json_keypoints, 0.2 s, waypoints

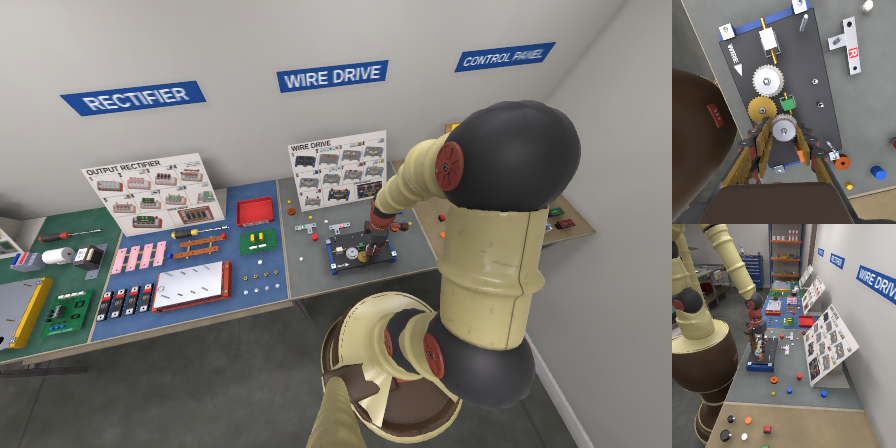R 369 -47 935, 0 0 -100, 96 -27 0, 39. Base. Camera 41 176 1730, 50 -12 -86, -23 -97 0
{"arm": {"points": [369.4, -47.1, 1054.7, 340.6, -39.3, 934.7, 397.5, -55.3, 934.6]}, "base": [0.0, 0.0, 0.000]}

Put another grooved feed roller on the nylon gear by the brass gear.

{"arm": {"points": [369.2, -47.1, 1054.6, 335.2, -37.8, 934.7, 402.8, -56.7, 934.6]}, "base": [0.1, 0.0, 0.000]}
